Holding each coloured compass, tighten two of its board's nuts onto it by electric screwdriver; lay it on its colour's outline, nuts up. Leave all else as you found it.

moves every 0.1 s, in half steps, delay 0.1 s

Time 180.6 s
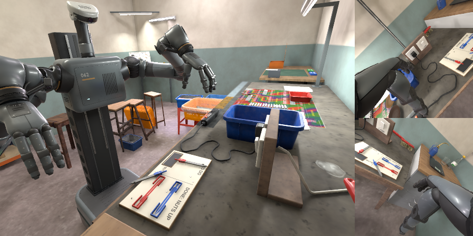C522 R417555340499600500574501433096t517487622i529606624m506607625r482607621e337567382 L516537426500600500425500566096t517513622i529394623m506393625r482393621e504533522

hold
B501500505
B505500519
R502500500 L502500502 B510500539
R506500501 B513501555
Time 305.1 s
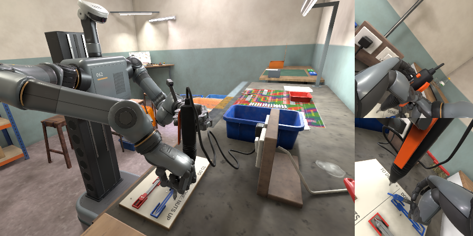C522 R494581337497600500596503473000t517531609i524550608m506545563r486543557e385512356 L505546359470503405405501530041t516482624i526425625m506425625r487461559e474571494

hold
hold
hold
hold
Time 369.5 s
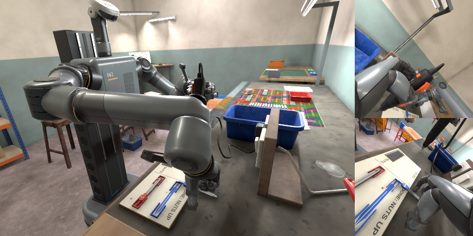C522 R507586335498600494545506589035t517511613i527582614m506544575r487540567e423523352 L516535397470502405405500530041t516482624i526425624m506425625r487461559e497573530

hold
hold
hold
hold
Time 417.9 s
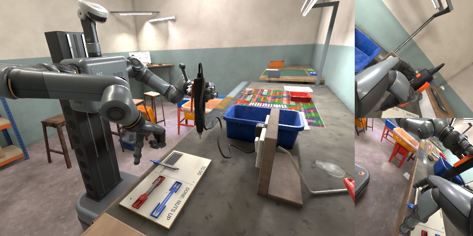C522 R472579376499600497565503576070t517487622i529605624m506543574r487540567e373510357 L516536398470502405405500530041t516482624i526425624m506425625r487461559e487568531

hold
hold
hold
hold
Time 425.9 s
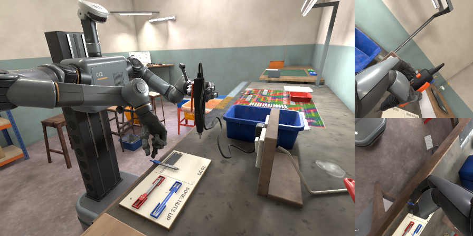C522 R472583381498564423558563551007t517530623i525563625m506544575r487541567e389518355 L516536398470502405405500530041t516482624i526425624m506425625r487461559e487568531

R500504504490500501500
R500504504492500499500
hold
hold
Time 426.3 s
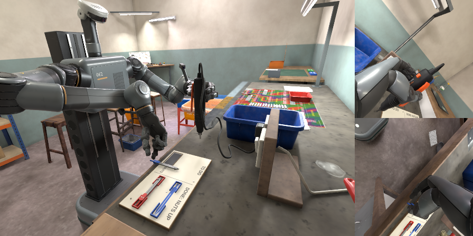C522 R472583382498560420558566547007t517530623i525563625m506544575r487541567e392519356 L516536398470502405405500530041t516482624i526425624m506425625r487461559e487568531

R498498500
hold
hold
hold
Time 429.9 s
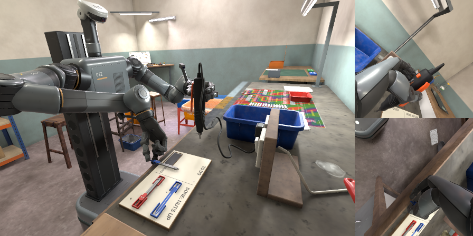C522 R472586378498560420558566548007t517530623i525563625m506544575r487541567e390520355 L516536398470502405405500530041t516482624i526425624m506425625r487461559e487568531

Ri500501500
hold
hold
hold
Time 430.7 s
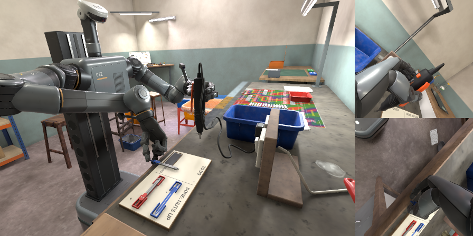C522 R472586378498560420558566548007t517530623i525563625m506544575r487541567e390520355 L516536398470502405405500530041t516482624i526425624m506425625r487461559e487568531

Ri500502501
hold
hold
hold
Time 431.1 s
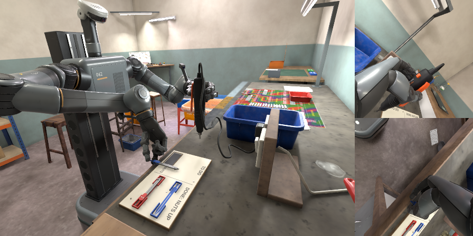C522 R472586378498560420558566548007t517530623i525563625m506544575r487541567e390520355 L516535398470502405405500530041t516482624i526425624m506425625r487461559e487568531

hold
hold
hold
hold
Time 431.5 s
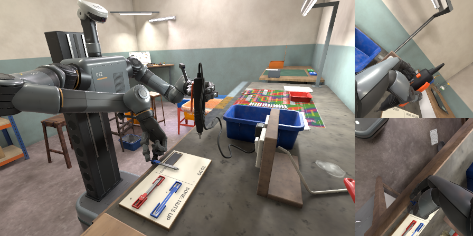C522 R472586378498560420558566548007t517530623i525563625m506544575r487541567e390520355 L516535398470502405405500530041t516482624i526425624m506425625r487461559e487568531

hold
hold
hold
hold
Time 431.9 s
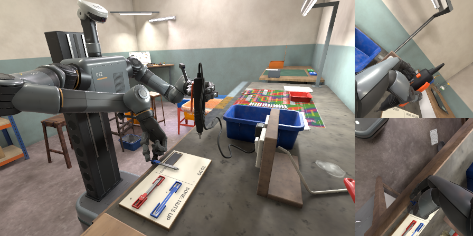C522 R472586378498560420558566548007t517530623i525563625m506544575r487541567e390520355 L516535398470502405405500530041t516482624i526425624m506425625r487461559e487568531

hold
Rt500501500i500499500
Rt500504500i500495500
hold
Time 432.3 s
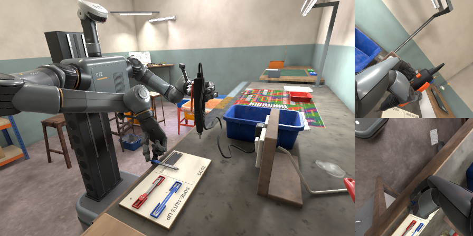C522 R472586378498560420558566548005t517531623i525562625m506544575r487541567e390520355 L516536398470502405405500530041t516482624i526425624m506425625r487461559e487568531

Rt500504500i500494500
Rt500504500i500494500
Ri500494500
Rt500504500i500494499
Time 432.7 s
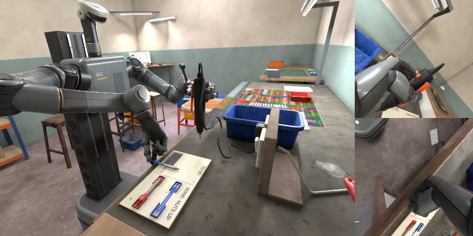C522 R472586378498560420558566547000t517536623i524555626m506544575r487541567e390520355 L516536398470502405405500530041t516482624i526425624m506425625r487461559e487568531

Rt500502500i500497499
Rt501503499i500495498m500500499r500500499
Rt501507497i499492497m500500497r500500497
Rt501508497
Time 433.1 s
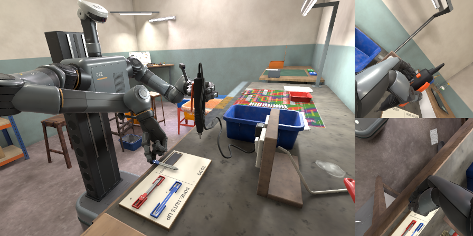C522 R472586378498560420558566547000t517536624i524552625m506544574r487541566e390520355 L516536398470502405405500530041t516482624i526425624m506425625r487461559e487568531

Rt501509497m500500497r500500497
Rt501508498i499493497m500500497r500500497
Rm500500497r500500497
Rm500500497r500500497
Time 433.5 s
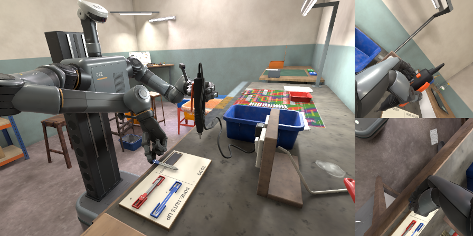C522 R472586378498560420558566547000t516537623i524551625m506544570r487541562e390520355 L516536398470502405405500530041t516482624i526425624m506425625r487461559e487568531

hold
Rm500500497r500501497
hold
Rm500500497r500501498
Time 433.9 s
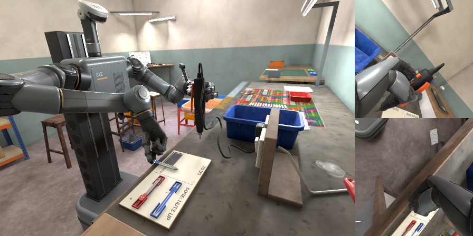C522 R472586378498560420558566547000t516537623i524551625m506544566r487542558e390520355 L516536398470502405405500530041t516482624i526425624m506425625r487461559e487568531

hold
Rm500501498r500501499
hold
hold
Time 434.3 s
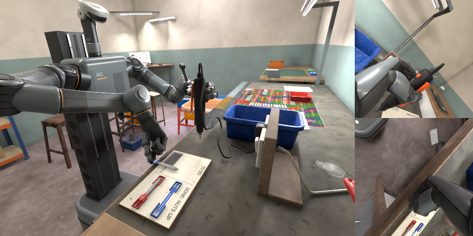C522 R472586378498560420558566547000t516537623i524551625m506545564r486543557e390520355 L516536398470502405405500530041t516482624i526425624m506425625r487461559e487568531

hold
hold
hold
hold
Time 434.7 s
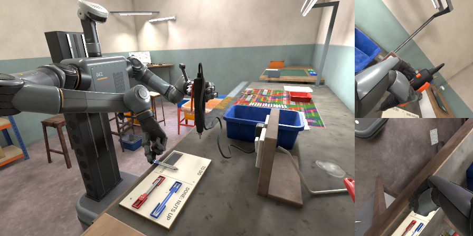C522 R472586378498560420558566547000t516537623i524551624m506545564r486543557e390520355 L516536398470502405405500530041t516482624i526425624m506425625r487461559e487568531

hold
hold
hold
hold
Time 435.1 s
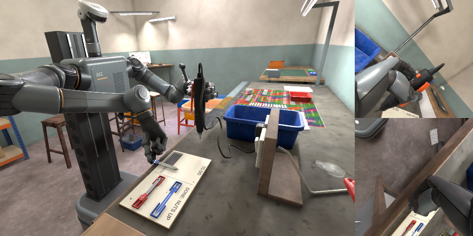C522 R472586378498560420558566547000t516537623i524551624m506545564r486543557e390520355 L516536398470502405405500530041t516482624i526425624m506425625r487461559e487568531

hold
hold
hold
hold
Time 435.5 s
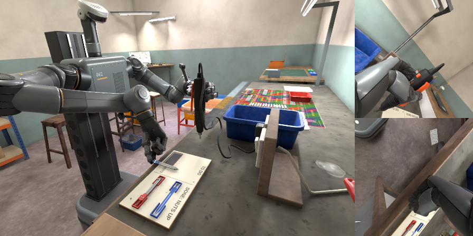C522 R472586378498560420558566547000t516537623i524551624m506545564r486543557e390520355 L516536398470502405405500530041t516482624i526425624m506425625r487461559e487568531

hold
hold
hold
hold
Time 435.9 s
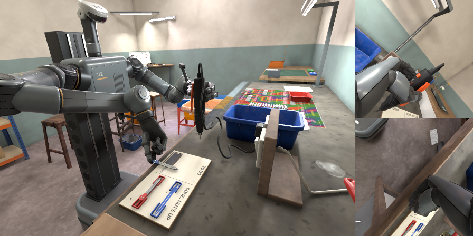C522 R472586378498560420558566547000t516537623i524551624m506545564r486543557e390520355 L516536398470502405405500530041t516482624i526425624m506425625r487461559e487568531

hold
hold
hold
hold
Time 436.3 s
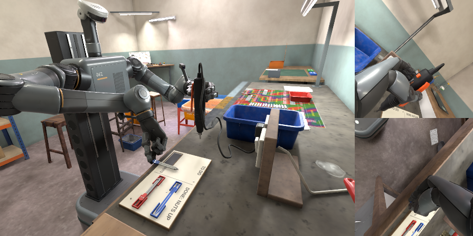C522 R472586378498560420558566547000t516537623i524551624m506545564r486543557e390520355 L516536398470502405405500530041t516482624i526425624m506425625r487461559e487568531

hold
Rt502508498
hold
hold
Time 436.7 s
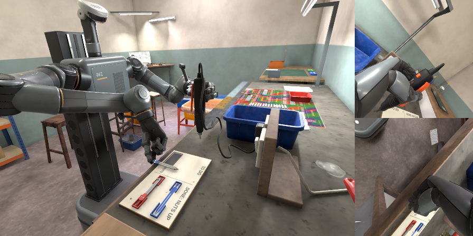C522 R472586378498560420558566547000t516537623i524551625m506545564r486543557e390520355 L516536398470502405405500530041t516482624i526425624m506425625r487461559e487568531

hold
hold
hold
hold
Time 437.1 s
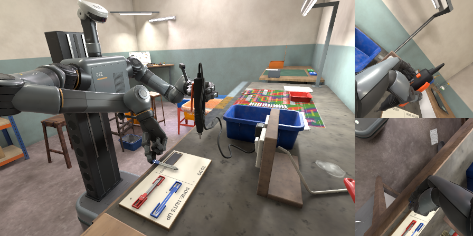C522 R472586378498560420558566547000t516537623i524552625m506545564r486543557e390520355 L516536398470502405405500530041t516482624i526425624m506425625r487461559e487568531

hold
hold
hold
hold
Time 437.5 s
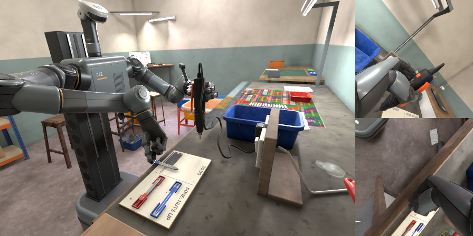C522 R472586378498560420558566547000t516537623i524552625m506545564r486543557e390520355 L516536398470502405405500530041t516482624i526425624m506425625r487461559e487568531

hold
hold
hold
hold
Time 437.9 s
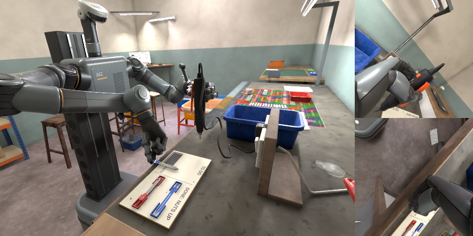C522 R472586378498560420558566547000t516537623i524552625m506545564r486543557e390520355 L516536398470502405405500530041t516482624i526425624m506425625r487461559e487568531

hold
hold
hold
hold
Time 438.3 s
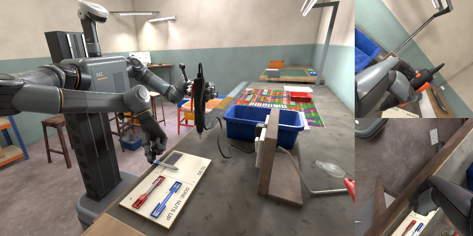C522 R472586378498560420558566547000t516537623i524552625m506545564r486543557e390520355 L516536398470502405405500530041t516482624i526425624m506425625r487461559e487568531

Rt502509497i499494498
hold
hold
hold
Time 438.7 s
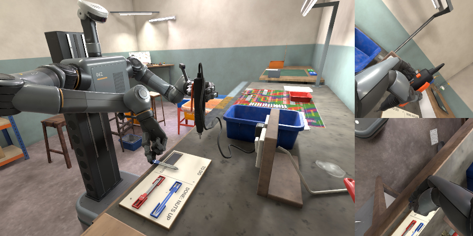C522 R472586378498560420558566547000t517538623i524552625m506545564r486543557e390520355 L516536398470502405405500530041t516482624i526425624m506425625r487461559e487568531

hold
hold
hold
hold
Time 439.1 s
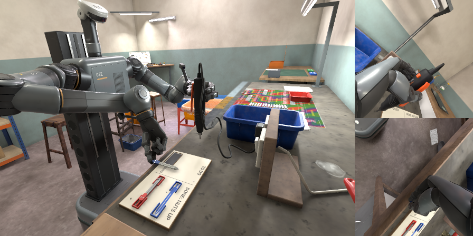C522 R472586378498560420558566547000t517538623i524552625m506545564r486543557e390520355 L516536398470502405405500530041t516482624i526425624m506425625r487461559e487568531

hold
hold
hold
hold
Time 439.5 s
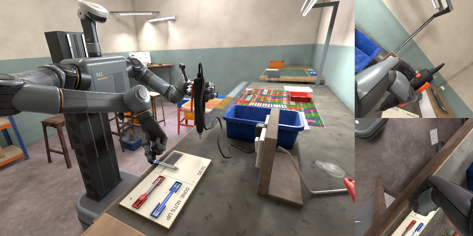C522 R472586378498560420558566547000t517538623i524552625m506545564r486543557e390520355 L516536398470502405405500530041t516482624i526425624m506425625r487461559e487568531

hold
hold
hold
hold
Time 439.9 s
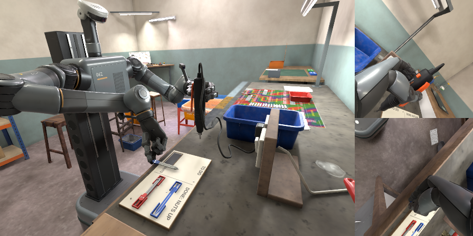C522 R472586378498560420558566547000t517538623i524552625m506545564r486543557e390520355 L516536398470502405405500530041t516482624i526425624m506425625r487461559e487568531

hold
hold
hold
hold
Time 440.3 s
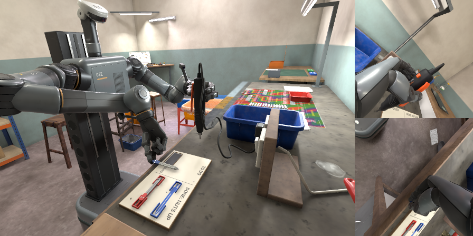C522 R472586378498560420558566547000t517538623i524552625m506545564r486543557e390520355 L516536398470502405405500530041t516482624i526425624m506425625r487461559e487568531

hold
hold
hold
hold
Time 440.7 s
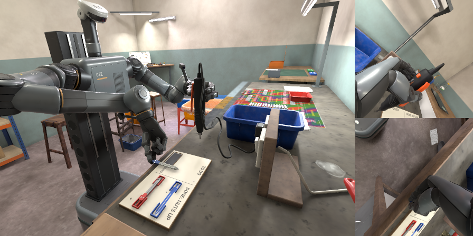C522 R472586378498560420558566547000t517538623i524552625m506545564r486543557e390520355 L516536398470502405405500530041t516482624i526425624m506425625r487461559e487568531

Re498514500
Re496536500
Re492552501
Re492558503
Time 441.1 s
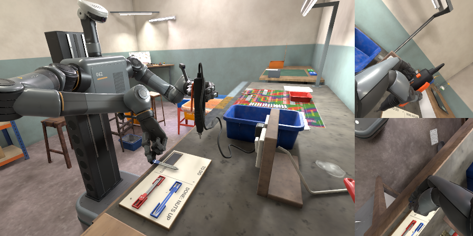C522 R472586378498560420558566547000t517538623i524553625m506545564r486543557e389523355 L516536398470502405405500530041t516482624i526425624m506425625r487461559e487568531

Re490560505
Re493566509
Re493568513
Re494570518
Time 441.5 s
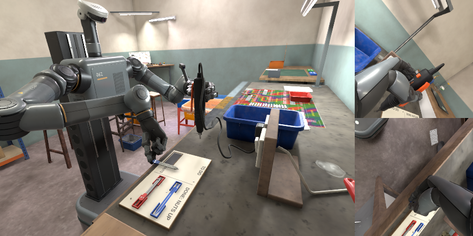C522 R472586378498560420558566548000t517538623i524553625m506545564r486543557e387536356 L516536398470502405405500530041t516482624i526425624m506425625r487461559e487568531

Re496572522
R500500500e498576528
Re499576532
R498498500502502498500e497564532
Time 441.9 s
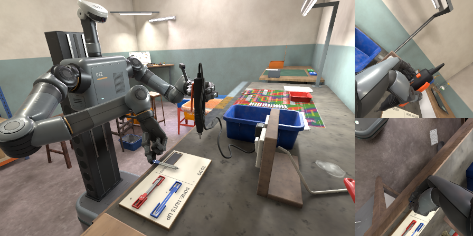C522 R472586378498560420558566548000t517538623i524552625m506545564r486543557e386552361 L516536398470502405405500530041t516482624i526425624m506425625r487461559e487568531

R498498500508502495500e486536519
R498496498515500491500
R496494498523498486500
R494492495527500484500
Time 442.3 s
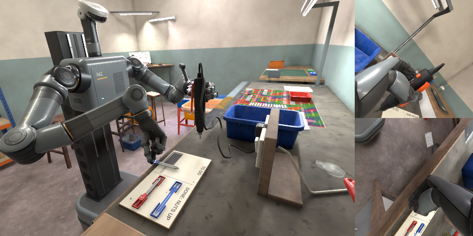C522 R472586378502569427562556555000t517538623i524553625m506545564r486543557e380561365 L516536398470502405405500530041t516482624i526425624m506425625r487461559e487568531

R495494493530500483500
R495494493532500483500
R494494495532500483500
R494494495532500483500
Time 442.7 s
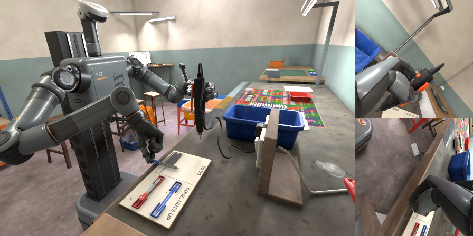C522 R471585377511583445568534565000t517538623i524553625m506545564r486543557e370562367 L516536398470502405405500530041t516482624i526425624m506425625r487461559e487568531

R495494493530500481500
R495494492530500481500
R495496493532500483500
R495498493532500483500
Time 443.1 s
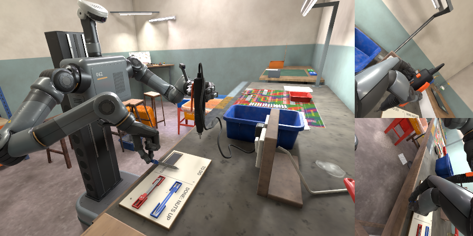C522 R471584376523591465571509570000t516538623i524552625m506545564r486543557e361567372 L516536398470502405405500530041t516482624i526425624m506425625r487461559e487568531

R493498493530502483500e475530532
R493498491532502483500
R495498493532500483500
R495498493532500483500
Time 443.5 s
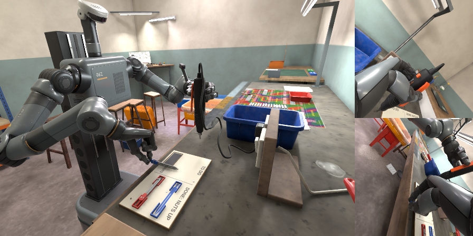C522 R470584376535593487570483569000t516538623i524552625m506545564r486543557e356573379 L516536398470502405405500530041t516482624i526425624m506425625r487461559e487568531

R495498493530500481500
R493500491530500483500
R495502493532500483500
R495502493532500483500
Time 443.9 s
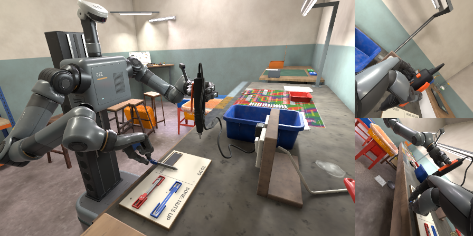C522 R469584375546589505567461563000t516538623i524552625m506545564r486543557e354577384 L516536398470502405405500530041t516482624i526425624m506425625r487461559e487568531

R495502493532500483500
R495502493532500483500
R495504493530500483500
R496504496530500483500
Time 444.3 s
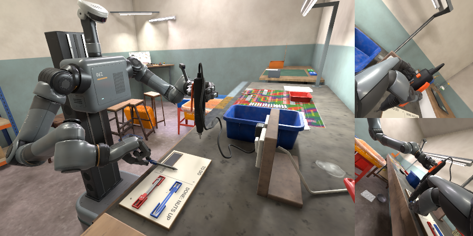C522 R469584374558576527559437550000t516538623i524552625m506545564r486543557e356583392 L516536398470502405405500530041t516482624i526425624m506425625r487461559e487568531

R496504496532500483500
R496504496532500483500
R497506494532500483500
R496506496530500483500
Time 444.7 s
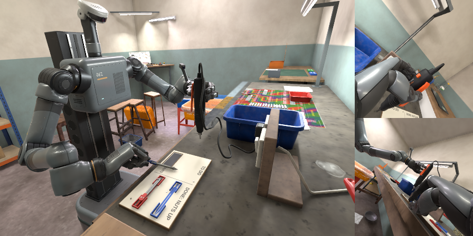C522 R468585373568560543550420532000t516538623i524552625m506545564r486543557e359588398 L516536398470502405405500530041t516482624i526425624m506425625r487461559e487568531

R496504496530500481500
R496504496530500483500
R498504498523500486500t503507498i499492497
R498504500517500491500
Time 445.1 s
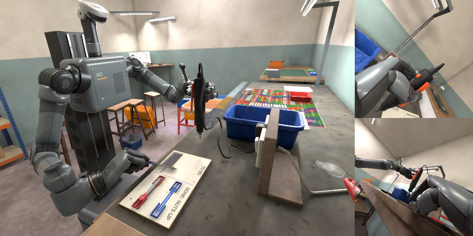C522 R468585373574541554539409515000t517538623i524552625m506545564r486543557e364591404 L516536398470502405405500530041t516482624i526425624m506425625r487461559e487568531

R498502500512498495500
R498500500508498497500
R500500500
hold
